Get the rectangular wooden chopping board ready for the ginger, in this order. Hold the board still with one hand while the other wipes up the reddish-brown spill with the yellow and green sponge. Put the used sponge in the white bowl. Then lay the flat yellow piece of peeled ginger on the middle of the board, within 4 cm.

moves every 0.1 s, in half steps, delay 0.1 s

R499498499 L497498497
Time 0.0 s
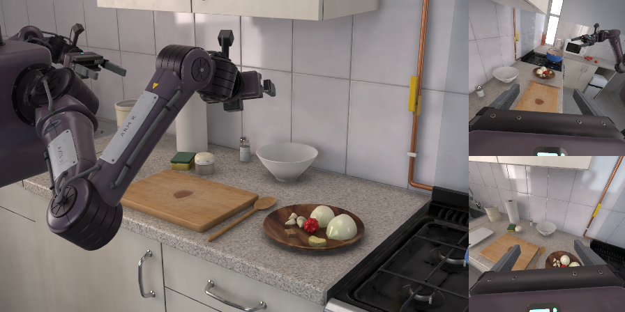C519 R504571552525536590597486479110e439595457 L411581660583526451452489413110e290585654

R499504499 L497504497
R497518497e500518500 L499518499e501518501
R497534497e503536500 L499534499e503538503
R499544499e501546501 L497546500e501548501
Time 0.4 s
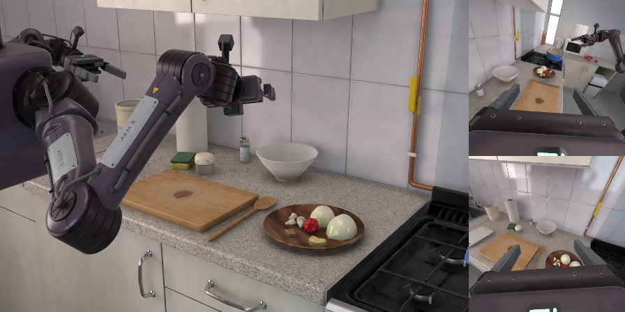C519 R503575551524536590597486479110e438596457 L411584660583526451452489413110e290586654

R497548500e497544500 L497550500e500546500
R497548500e496542499 L497548497e500544500
R497542497e500542500 L497542497e500542500
R497532497e507538501 L497530497e503540503
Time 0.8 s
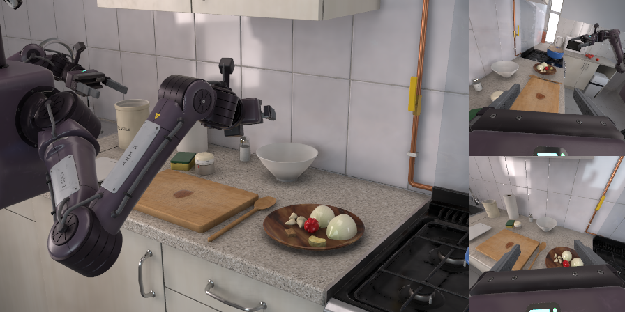C519 R504585552524536590597486479110e438607457 L411595660583526451452489413110e289596653

R499516499e511526502 L499514499e506530503
hold
hold
hold
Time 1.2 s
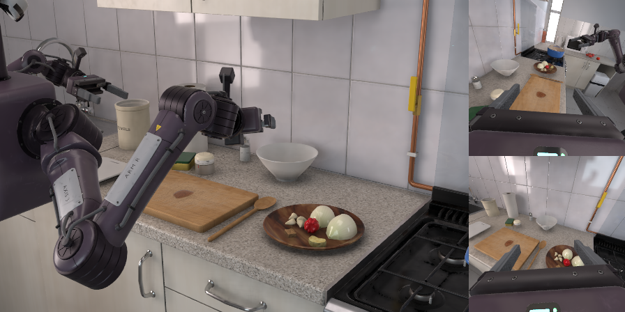C519 R504589552525536590597486479110e439613457 L411598660583526451452489413110e290602654

hold
R494504519500500500472 L498506496501498501460
R492512541499500501500 L498512493503496506460
R487518564496502502500 L501516490503496508460
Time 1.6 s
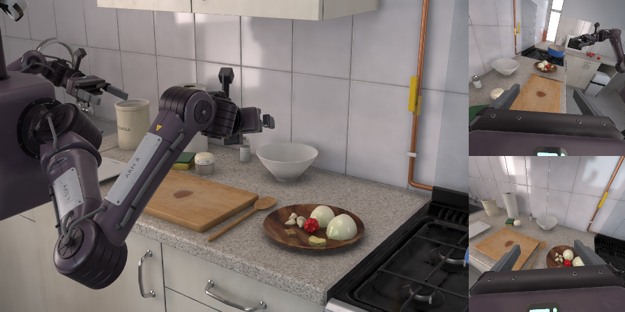C519 R503590555525536590597486479110e439612457 L411599660583527452453489412110e290602653

R485524581496504502500 L501520487505494510500
R480528593497504503500e546478512 L501526484505492513460
R475528597496504504500e559472516 L502530483505492515460
R473528597494504503500e567458521 L503532479506492517460
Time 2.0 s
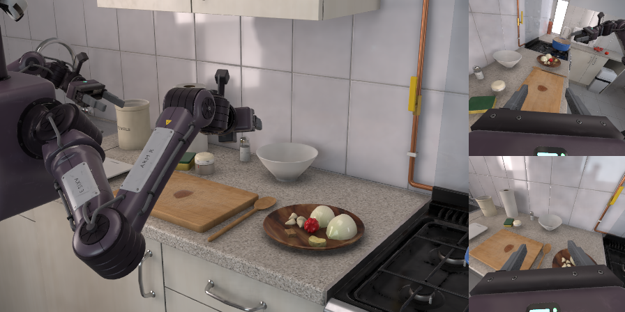C519 R500595574525540588597488478082e447609459 L411604657583536457458488410069e288601653

R471530596494504503500e572446528 L503532479509490517460
R470532595493504505500e579436538 L502534480509490517460
R467532595493504505500e584428553 L501536479506490517467
R464530595493504505500 L502534480506490517500
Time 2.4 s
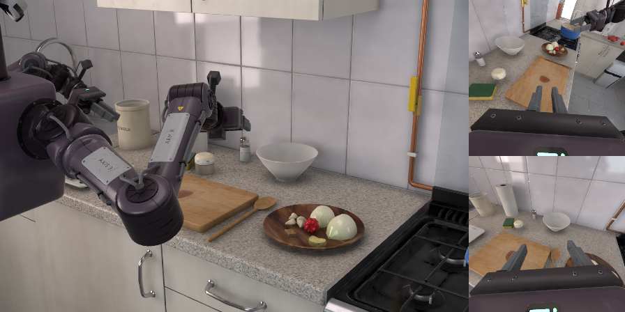C519 R494603596526545585596490476082e463597465 L413612653580549466467489406012e289601653

R461530592493504505500 L502534480508490518500
R458532592492506506500 L501534479508490518500
R457532591492506506500 L501534479506490517500
R454532591492506506500 L502532480508490515500
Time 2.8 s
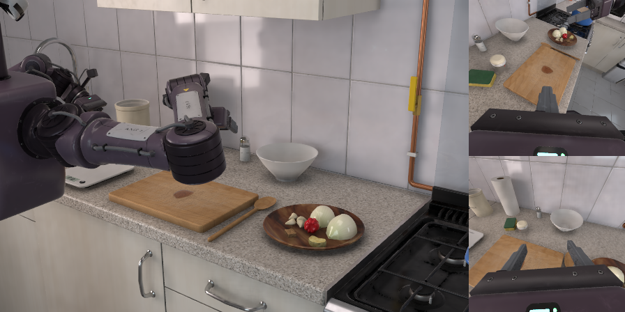C519 R486610617528552581596492472082e481579483 L414620648575561475476490404000e291602655

R453530590492506506500e534428640 L501534479509492517500
R451530588490504505500 L501534479508492518500
R452530587490504505500 L502534480508490518500
R450532587490506507500 L503538479506490517500e540502515
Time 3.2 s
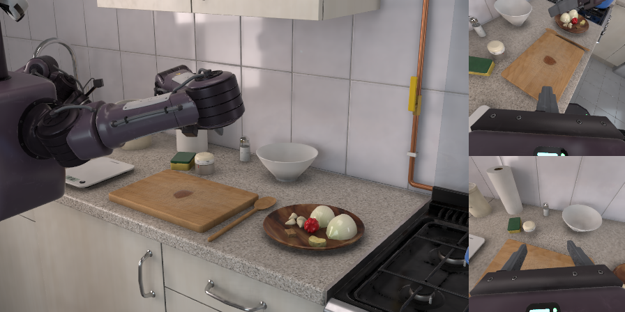C519 R476617637528559576595494469082e489564513 L414628644568572484484493402000e298604657

R451530585490506507500 L505540477506490517500e536494517
R449530584489506506500 L503542479508490515500e537492516
R451530585490506505500 L506544481508492515500e540492515
R451530585492504506500 L506542484505494513500e537490513
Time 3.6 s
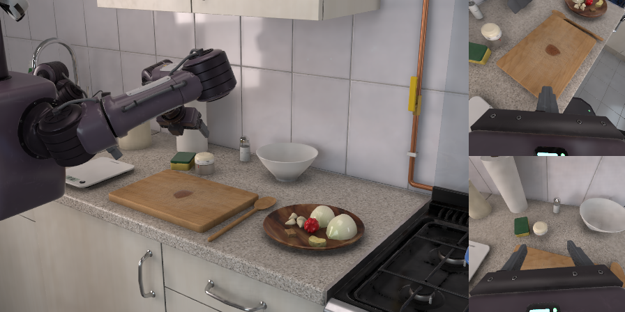C519 R465625657528566570594497465082e485559543 L416638640559580493492497400000e306603661

R451532585490504507500 L507538487505494510500e527488512
R454532585490506507500 L508534488503496508500e523492510
R457532585492506506500 L510534490503496506500e520494508
R465536582493504505500 L510534493502498504500
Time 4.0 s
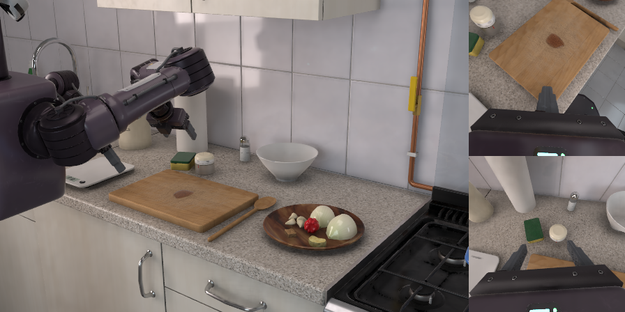C519 R455633677527573563592499461082e473561567 L418646638553585497496499400000e312601663

R475540577493502505500 L510534493502498504500
R489542571494502503500 L511532494
R502540562499502501500 L513530495
R512534543 L510524495
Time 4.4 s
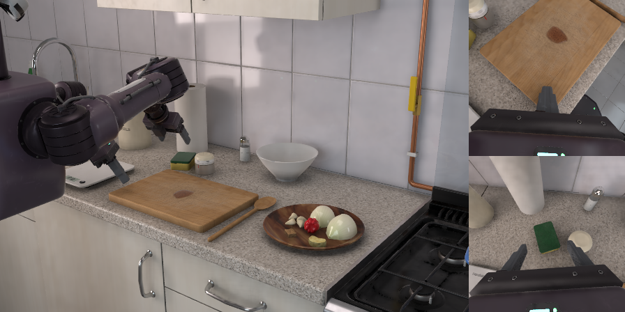C519 R450642695526577558591500459082e457569584 L420654637551586499497500400000e316603663

R514526526 L507516495
R512512511
hold
L500498497
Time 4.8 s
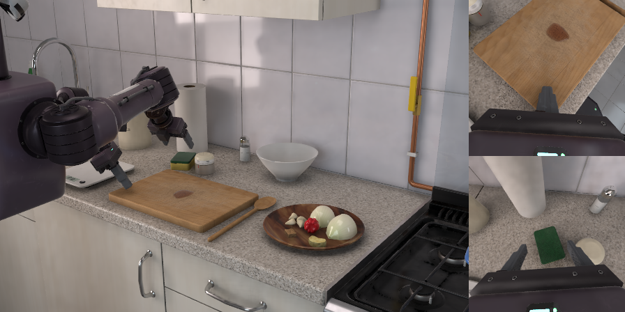C519 R452647701526576559591500459082e451575589 L421657637551586498497500400000e317605663

hold
hold
hold
R503498494 L501498496
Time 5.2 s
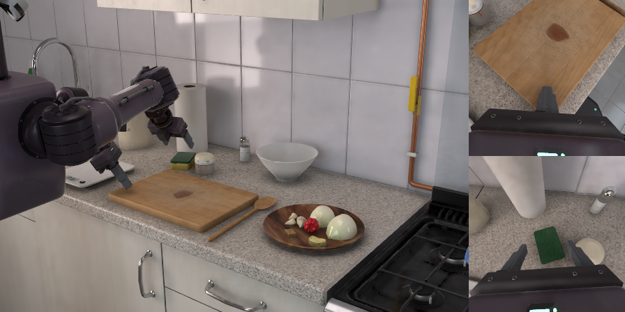C519 R452647701527576559591500459082e451575589 L421657637551586499497500400000e317605663

hold
hold
R500498494
hold
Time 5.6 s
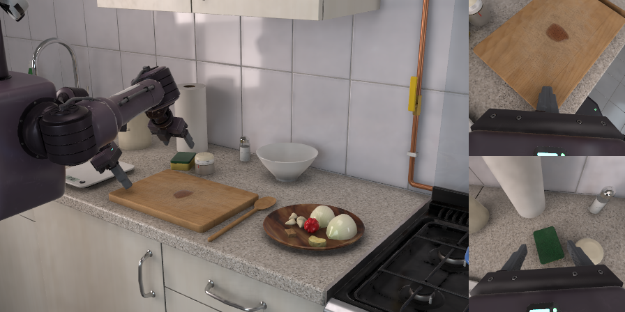C519 R452647701527576559591500459082e451575589 L421657637551586499497500400000e317605663

L500498497
L498502496
L498508496
L498508496
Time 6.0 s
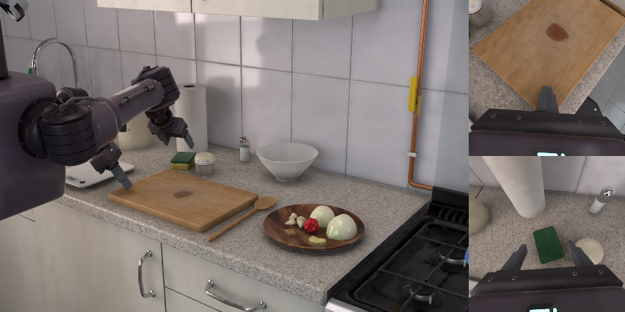C519 R452647701527576559591500459082e451575589 L421658637551586499497500400000e317605663

hold
L500502497
L500504497
hold
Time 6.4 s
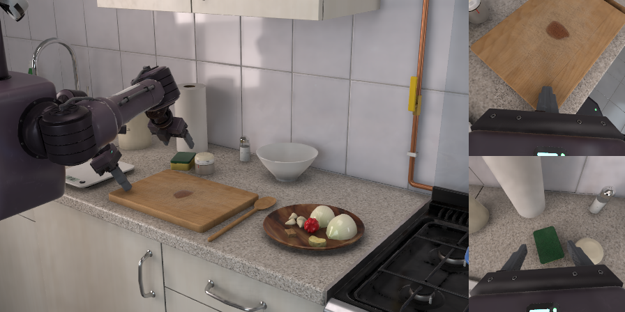C519 R452647701527576559591500459082e451575589 L421659637551586499497500400000e316606663

hold
hold
L500500497
L500504497
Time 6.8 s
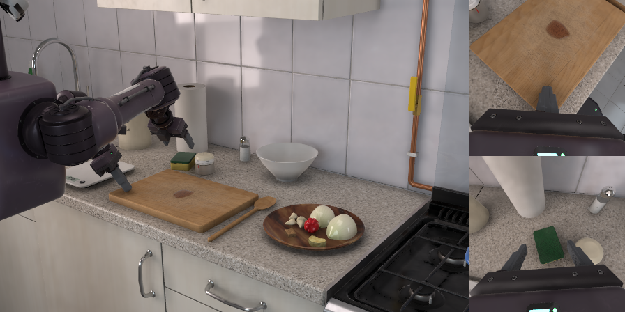C519 R452647701527576559591500459082e451575589 L421659637551586499497500400000e316606663

hold
L500504497
hold
hold
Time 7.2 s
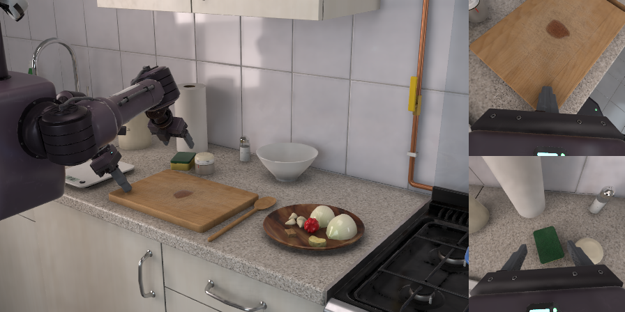C519 R452647701527576559591500459082e451575589 L421660637552586499497500400000e316606662

R501510501
R503524508500498500500 L500506497
R506536514500496500500
R509542517
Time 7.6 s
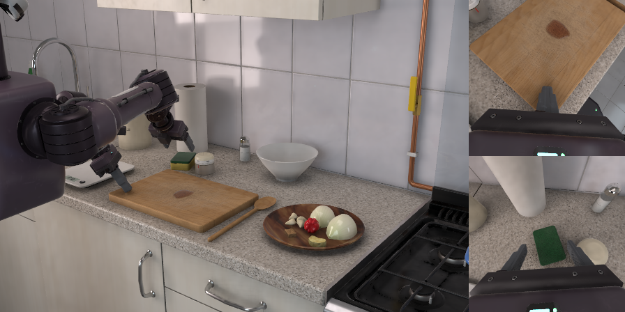C519 R453651702526576559592500460082e450577590 L421660637552586499497500400000e316606662

R505540513500498500500
R505534507
R504528501
R501524499
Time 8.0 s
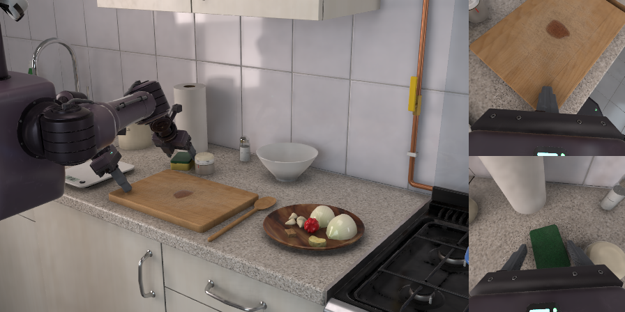C519 R454660706525577559592500461082e445584592 L421660637552585499497500400000e316606662

R501512499
hold
hold
R501498496500500500461
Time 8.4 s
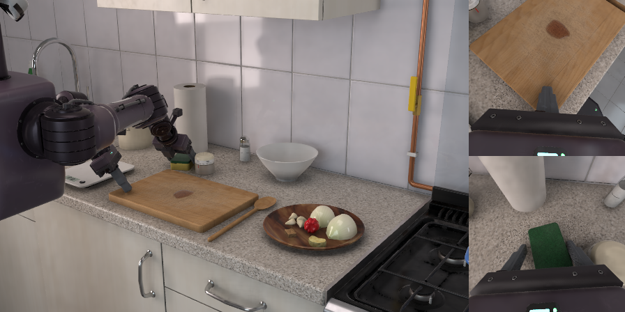C519 R454662706525577559592500461082e443587593 L421660637552585499497500400000e316606662

R501498496
hold
hold
hold
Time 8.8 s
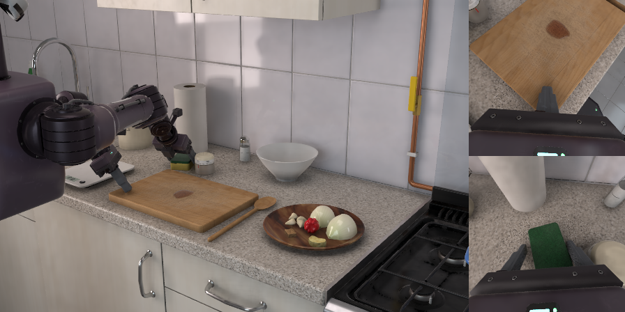C519 R454662706525577559592500461081e443587593 L421660637552585499497500400000e316606662

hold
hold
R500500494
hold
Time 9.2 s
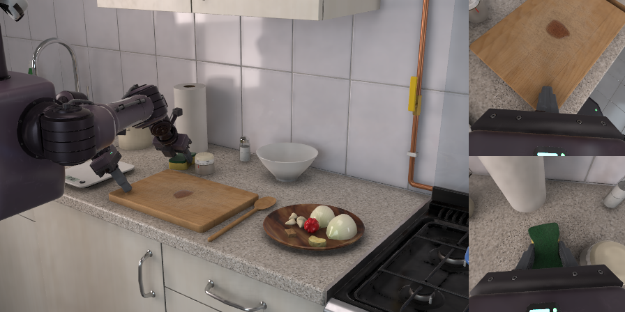C519 R454662706525577559592500461046e443587593 L421660637552585499497500400000e316606662

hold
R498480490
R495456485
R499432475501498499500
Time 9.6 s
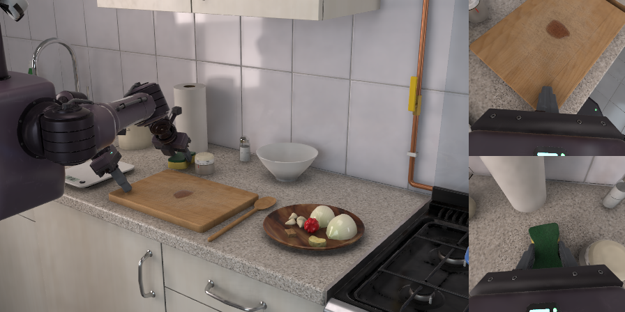C519 R454659705525577559592500461049e444586592 L421660637552585498497500400000e316606662

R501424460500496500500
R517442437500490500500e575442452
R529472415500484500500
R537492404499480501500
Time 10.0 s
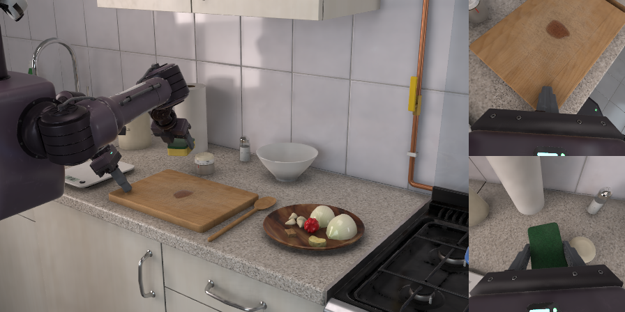C519 R455646694523576561594499466064e458573585 L421660637552585498497500400000e316606662

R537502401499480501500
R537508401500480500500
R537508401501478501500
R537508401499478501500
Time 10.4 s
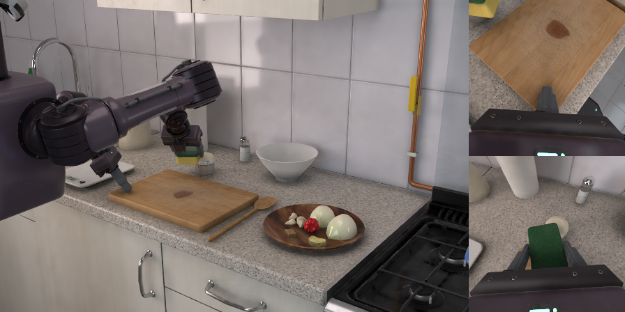C519 R463647673513576564598499481067e477568565 L421660637552586499497500400000e316606662

R537506401499478501500e546494398
R537508401499480501500e536498400
R539508402500480500500e529506398
R533510408500480500500e520510402
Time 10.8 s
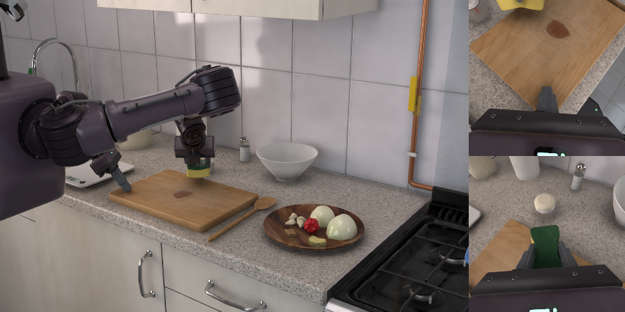C519 R471648651502576564600500497045e488567541 L421660637552586499497500400000e316606662

R527516418500482503500
R509530443499488501500
R490540466500494500500e506532476
R468534484e504528498
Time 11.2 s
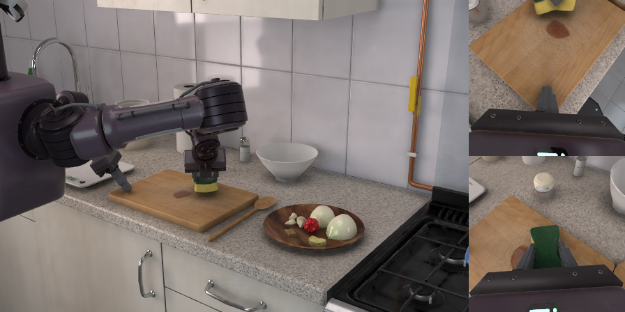C519 R475654636495576564600500508045e491570523 L421660637551586499497501400000e316606662

R447520492e502514513
R432512491
R425508490
R422506490
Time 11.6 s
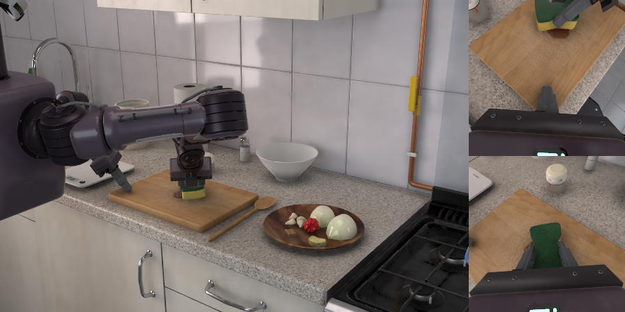C519 R464657634495576565600499508046e491574523 L421660637552586499497500400000e316606662

R423504492 L500508497
R433504487 L500506497
R453506483
R495504487
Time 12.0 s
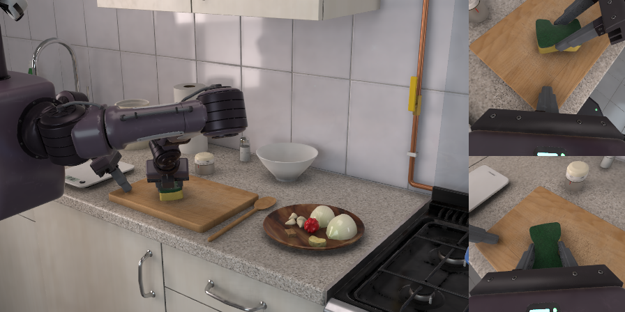C519 R450657632495576565600499508046e491574528 L421660637552586499497500400000e316606662

R534504493
R561504499
R575504504e499496483
R579504505
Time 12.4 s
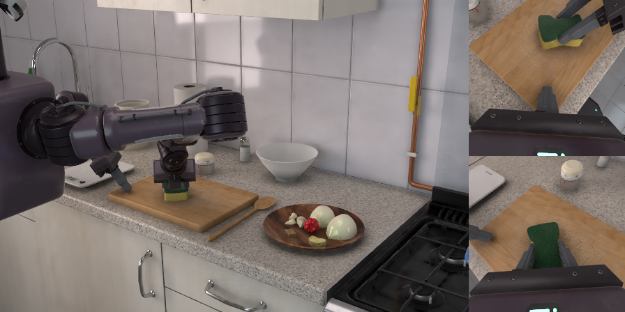C519 R457657631494576565600500509045e491575524 L421660637552586499497500400000e316606662

R578502507499500499500
R577492511
R571482517
R563466529
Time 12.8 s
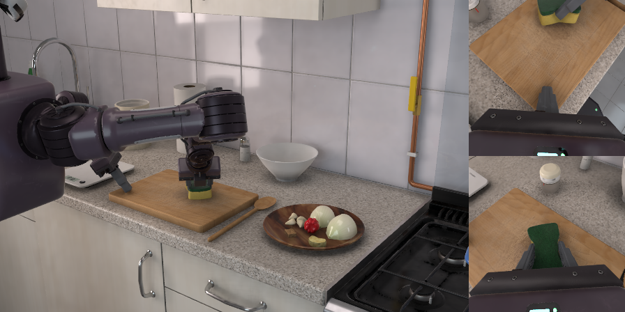C519 R474656634494576564600500509045e491574520 L421660637552586499497500400000e316606662

R552452535
R539456528
R526470519
R513484509
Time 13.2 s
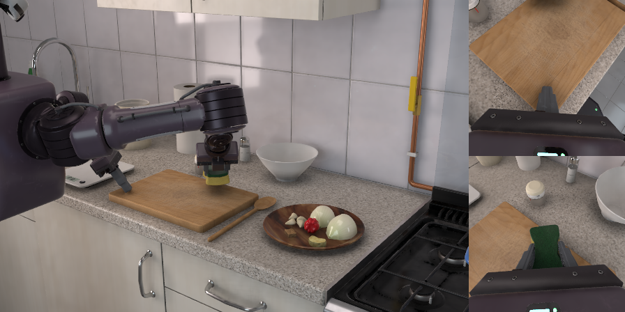C519 R484648640494576564600500509045e491571523 L421660637552586499497500400000e316606662

hold
hold
hold
hold
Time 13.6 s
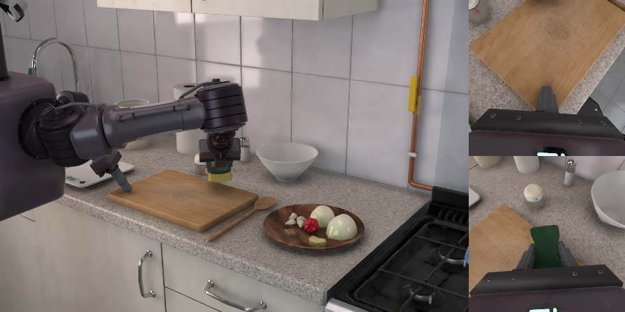C519 R485647641494576564600500509045e491571524 L421660637552586499497500400000e316606662

hold
R497500500
hold
hold
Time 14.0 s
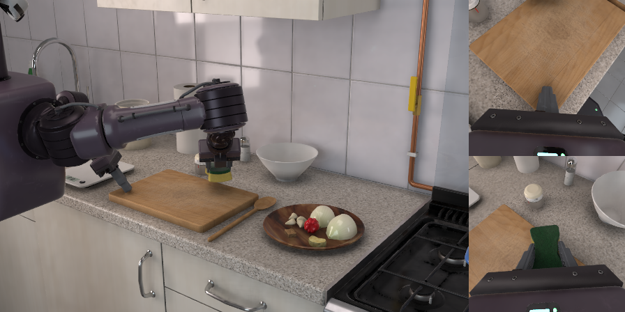C519 R485647641494576564600500509045e491571524 L421660637552586499497500400000e316606662

hold
R512488508500506500500 L497490497
R529476519500514500500 L493470499500500500540
R548464531501522499500e495482528 L483444503500500500540
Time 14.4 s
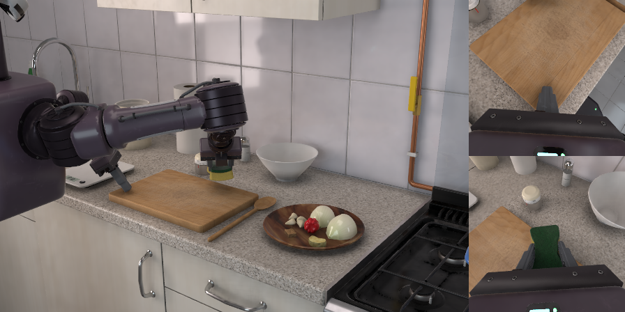C519 R488645642497576564600500505045e491571524 L421658636551586499497500400000e316606663

R562460541501528499500e493480543 L471432508500500500540
R573464548501532499500e491488554 L454438515500500500540e460450502
R577468552503534500500e488494563 L441450516500500500540e440450494
R580476552501534499500 L436458519500500500540e430464484
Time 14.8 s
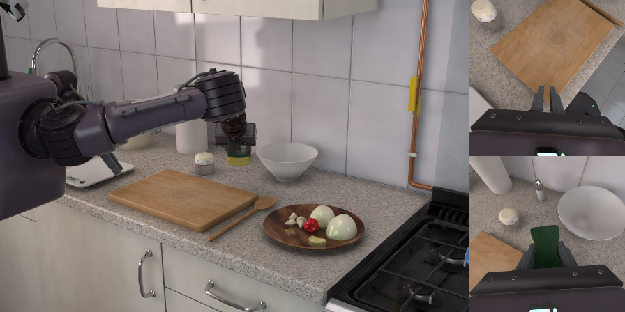C519 R503638652511576564599500483045e490567532 L413645639551586499497500400019e311598664

R580482552501534499500 L433462520499500501540e426470477
R581490551501536499500 L433464520500500500540
R583494549501536499500 L440466518500502500540
R578500548501534499500 L452474513499502501540
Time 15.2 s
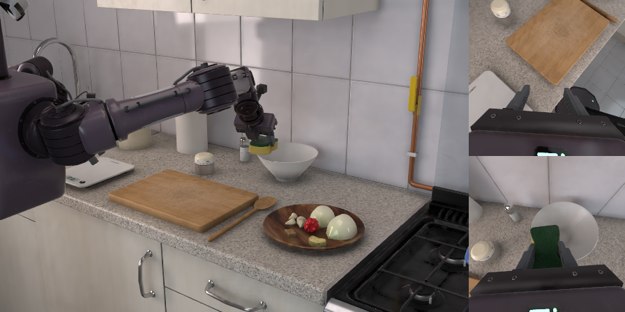C519 R521634664528575560591500458045e486567548 L398637644551586499497500400076e294590658

R575508545501532499500 L466482510500500500527
R559534533501526499500 L483490503
R538560521501518499500
R519566506
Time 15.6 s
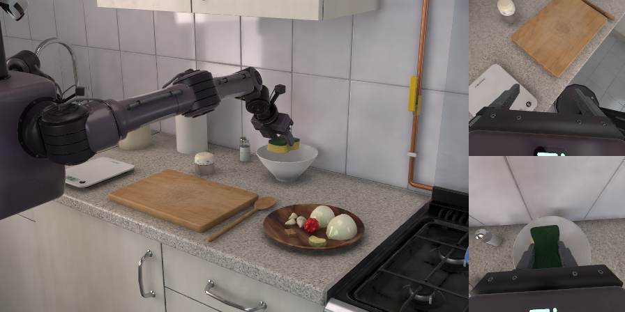C519 R536639674540575553580500439045e476574568 L392633646551586498497500400110e285586653

R504556498501502499500
R501544493
R498536493501500499523
R495520493
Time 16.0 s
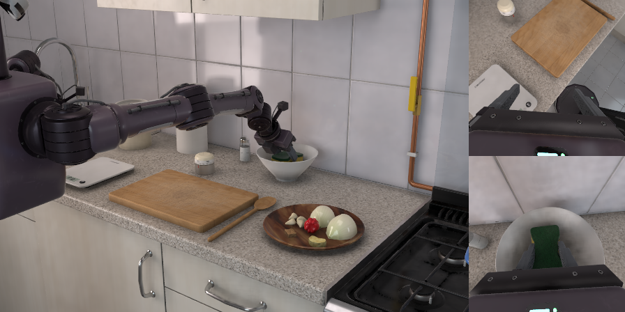C519 R538651674542575552578500438045e472583573 L393633646551586498497500400110e285586653

R496506496
hold
hold
L500498497
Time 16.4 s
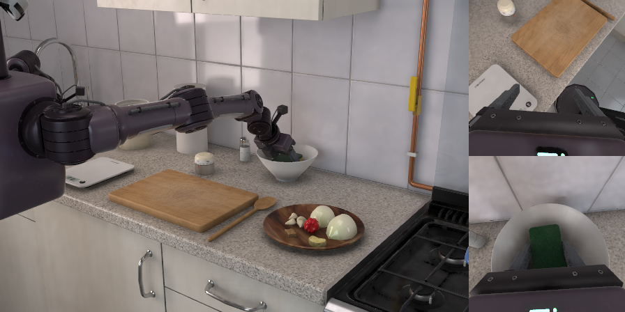C519 R538653675542574552578500438068e472585573 L392633646551586498497500400110e285586653

hold
hold
hold
hold
